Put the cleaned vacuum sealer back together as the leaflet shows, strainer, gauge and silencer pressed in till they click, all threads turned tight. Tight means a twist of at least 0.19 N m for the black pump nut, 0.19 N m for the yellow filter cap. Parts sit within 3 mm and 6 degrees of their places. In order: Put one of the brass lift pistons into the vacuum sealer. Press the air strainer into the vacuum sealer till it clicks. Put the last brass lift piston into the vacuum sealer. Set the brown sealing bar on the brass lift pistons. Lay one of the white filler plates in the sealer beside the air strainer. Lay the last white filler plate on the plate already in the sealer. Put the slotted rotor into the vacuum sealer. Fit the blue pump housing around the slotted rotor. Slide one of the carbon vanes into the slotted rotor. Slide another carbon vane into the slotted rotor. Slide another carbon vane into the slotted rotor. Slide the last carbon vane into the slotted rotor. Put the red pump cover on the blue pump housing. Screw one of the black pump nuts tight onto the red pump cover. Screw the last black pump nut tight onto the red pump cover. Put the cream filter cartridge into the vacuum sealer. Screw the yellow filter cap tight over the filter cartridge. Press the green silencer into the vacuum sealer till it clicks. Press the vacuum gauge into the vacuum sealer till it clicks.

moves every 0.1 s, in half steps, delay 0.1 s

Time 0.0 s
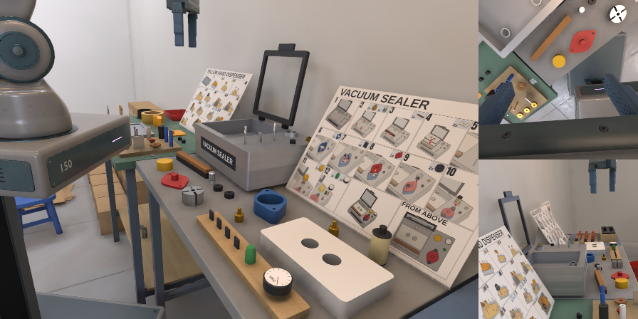C519 R467496471501600500488500401110e402407420

hold
R506510489
R514528471
R525548450500498500500
R534564437500496500488
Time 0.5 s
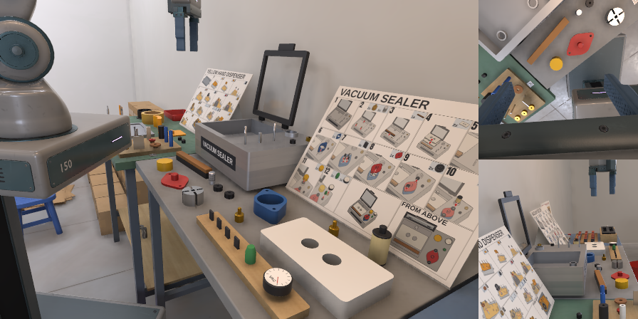C519 R469500467501600500488500401110e403407420

R538574428
R541578423500498500465
R541580423500498500500
R542582421500496500463
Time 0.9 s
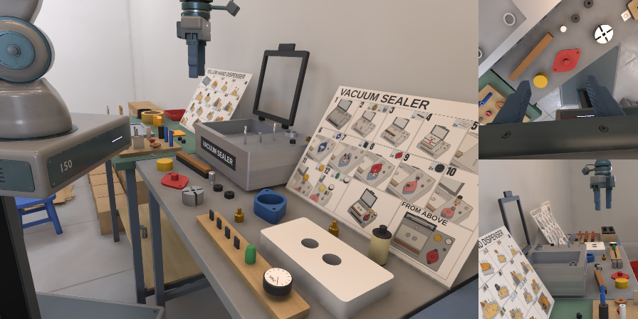C519 R477516451500600500490500400063e410408421

R542584421
R539584421499498499491
R539582421499498499500
R539582424499496499500
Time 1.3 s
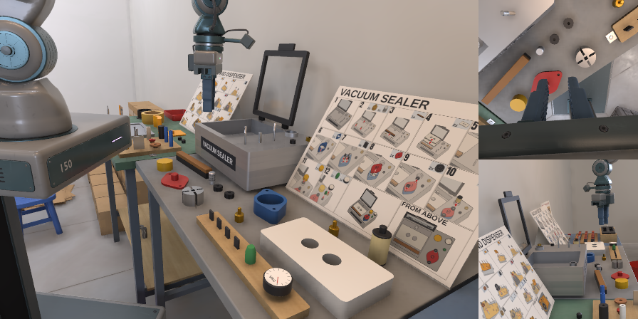C519 R486534435500600500493500400024e424411423

R541584423
R541584423500496500500
R541584423
R540584426501498499500
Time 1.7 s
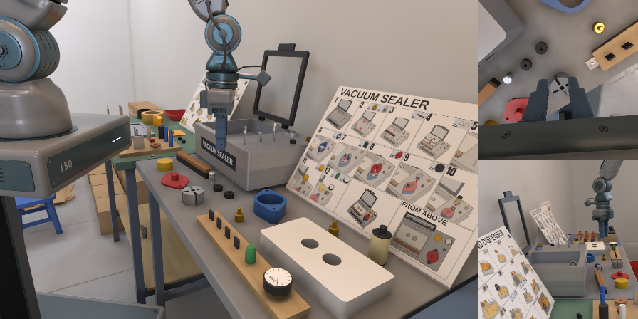C519 R494552419500600500495500400024e442419420

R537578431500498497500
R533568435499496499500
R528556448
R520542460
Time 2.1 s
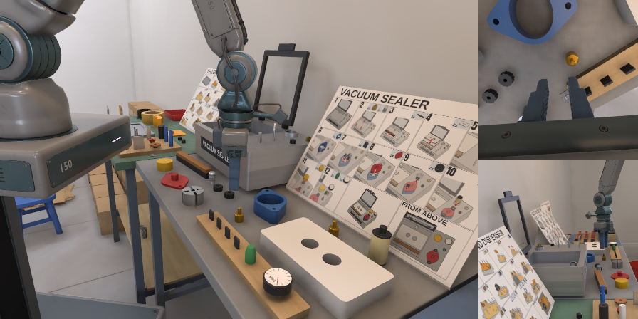C519 R502568404500600500498500400024e458431411

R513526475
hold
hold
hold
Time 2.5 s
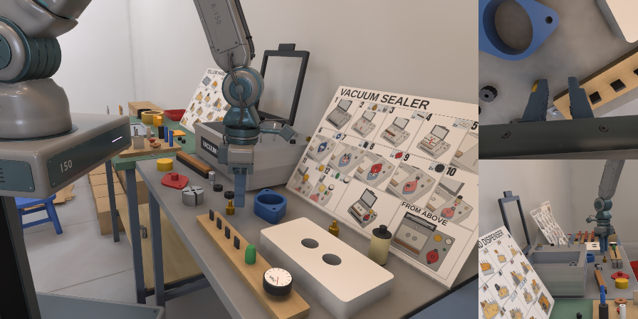C519 R504573400500600500497500400024e464436407

R500498503
R491496514500496500500
R482494527500492500500
R475494538500490500500
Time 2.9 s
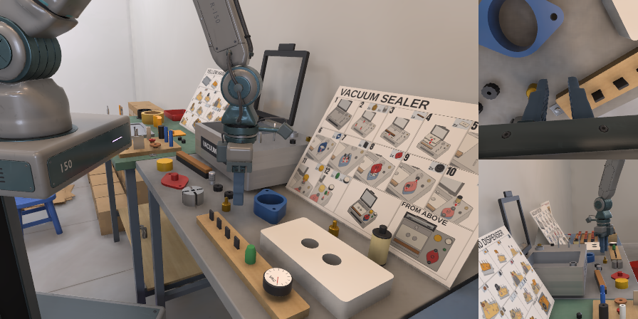C519 R503572402500600500499500400024e463435407

R474496543500490500500
R478502539500492500500
R482508527500494500500
R491508514
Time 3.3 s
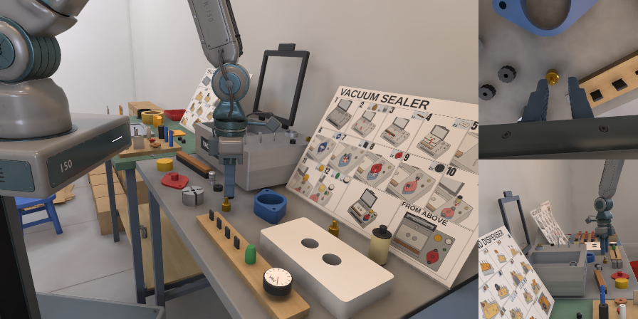C519 R498572410501600500506500400024e461433412

hold
hold
hold
R497510503
R496520504
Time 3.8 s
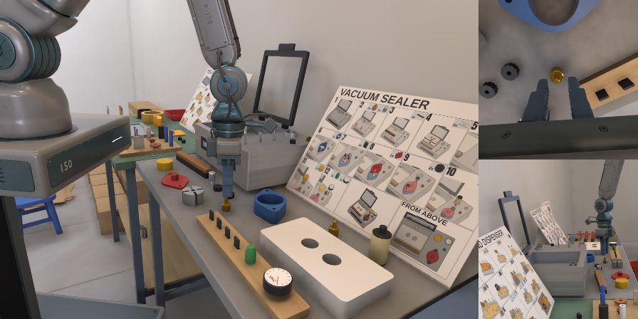C519 R497573411500600500507500400024e461434413

R498524504
R501520501
R500516500
R500512500
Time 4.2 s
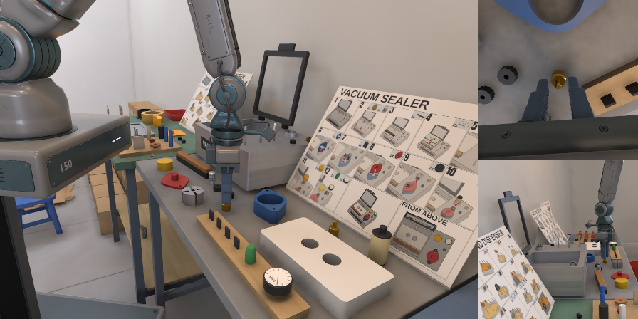C519 R497577412500600500507500400024e464437413

R500508500
hold
hold
R500498500503500500476
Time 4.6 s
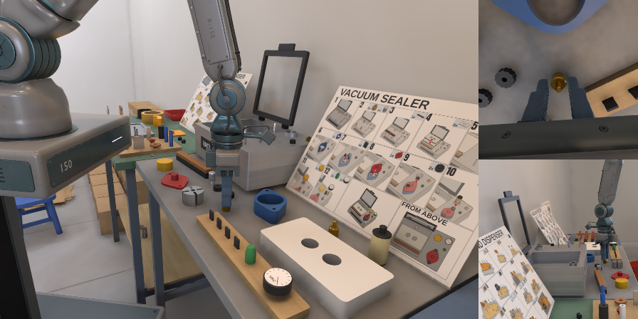C519 R497579412500600500507500400024e466438413

hold
R500500497500500500500
hold
hold
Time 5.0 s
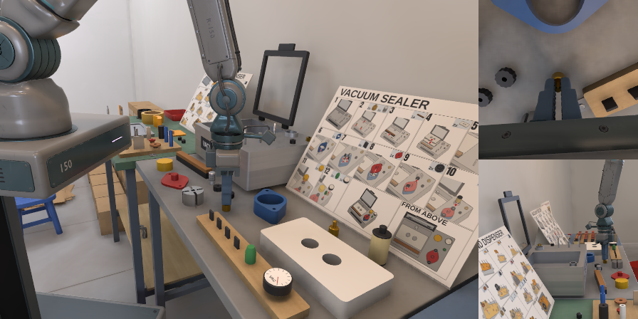C519 R497579411500600500507500400006e465438412

hold
R500488500
R500472503
R499450514
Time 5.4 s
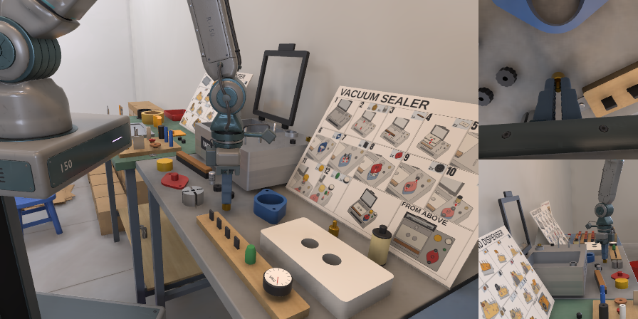C519 R497577412500600500507500400006e465437413

R500432533
R500422557500498500500
R500422578500496500500
R501428591500494500500
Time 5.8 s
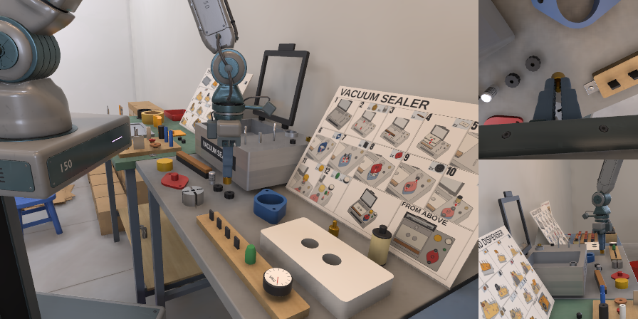C519 R497563420501600500507500400006e456428417

R502436598500494500500
R502444603501494501500
R502454606501494501500
R502466609500496500500
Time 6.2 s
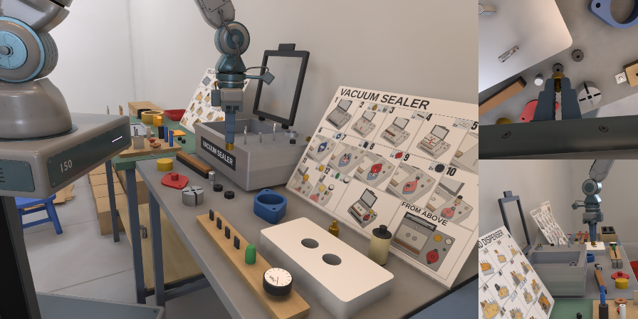C519 R497550441500600500512500401006e445422427

R501476615500494500500
R501494615500494500500
R502514609500494500500
R503536592
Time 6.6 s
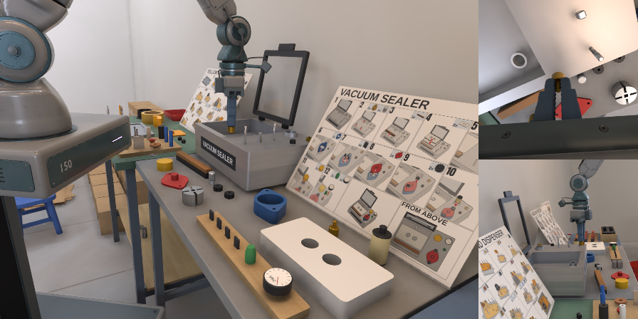C519 R498546465500600500516500401006e443423437

R502550571503496500500
R501552543
R499544523
R499526511
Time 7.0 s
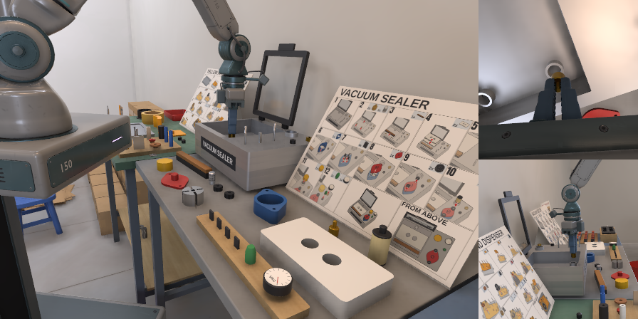C519 R498556478500600501518501402006e449430447

hold
hold
hold
hold
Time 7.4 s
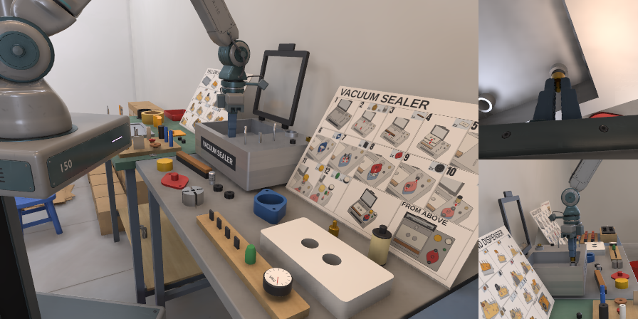C519 R498558479500600501518501402006e450432449

hold
R501504499499500499500
R501508499497500500500
R500510500
R500510500
R500512500
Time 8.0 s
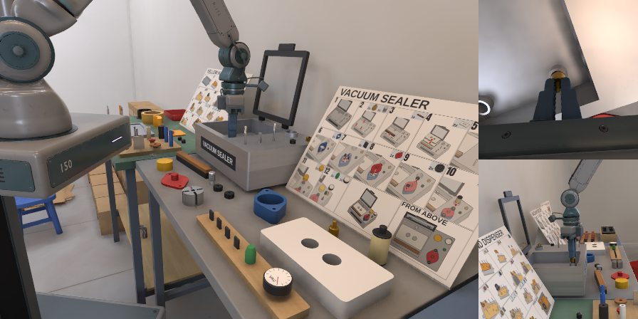C519 R498560479500600500518500402006e451433450

R500512500
R500512500
R499512499
R499516499
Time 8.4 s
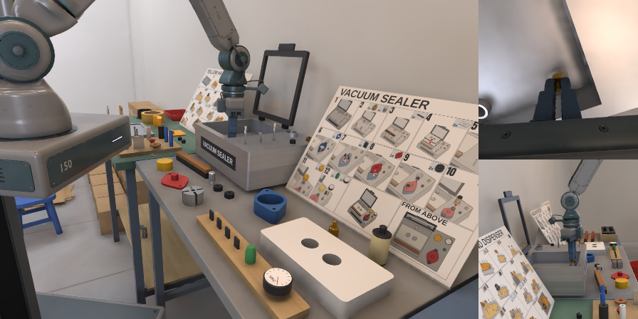C519 R498562479500600500518500402006e452434451

R499518499
R499518499
R499520499
R499522499
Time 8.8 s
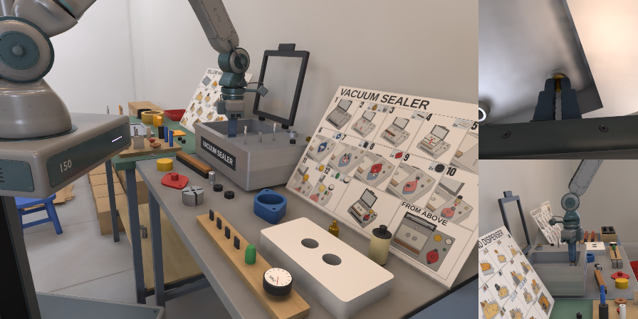C519 R498563479501600500518500402006e452435451

R500500500500500500500
hold
hold
hold
